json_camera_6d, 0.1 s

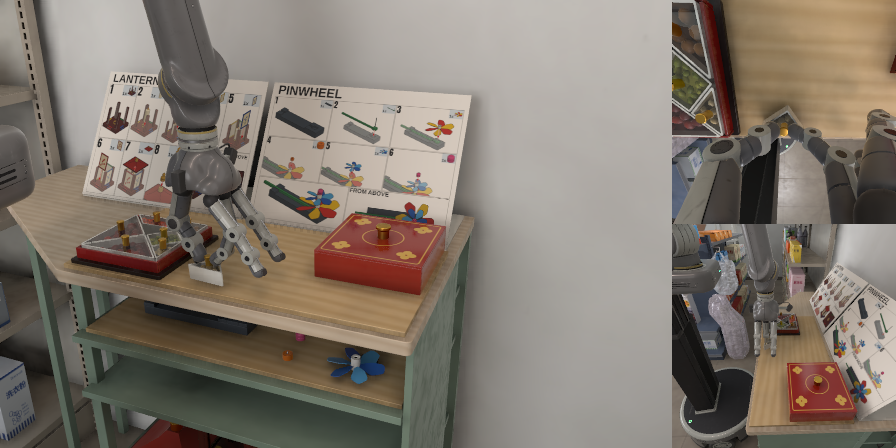R -208 44 1005, 0 93 37, 92 15 -37, 9, tips 0 -17 176, 30 112 168, 0 15 178, -30 112 167. Camera 480, 0 -93 -37
{"arm": {"position": [-0.208, 0.044, 1.005], "rotation": [0.395, -0.344, 0.852, 0.919, 0.147, -0.366], "gripper": 0.009, "thumb": [0.000, -0.017, 0.176], "index": [0.030, 0.112, 0.168], "middle": [0.000, 0.015, 0.178], "ring": [-0.030, 0.112, 0.167]}}

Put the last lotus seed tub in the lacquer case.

{"arm": {"position": [-0.211, 0.024, 0.998], "rotation": [0.363, -0.349, 0.864, 0.932, 0.135, -0.336], "gripper": 0.000, "thumb": [0.000, -0.010, 0.173], "index": [0.030, 0.108, 0.170], "middle": [0.000, 0.003, 0.174], "ring": [-0.030, 0.104, 0.172]}}
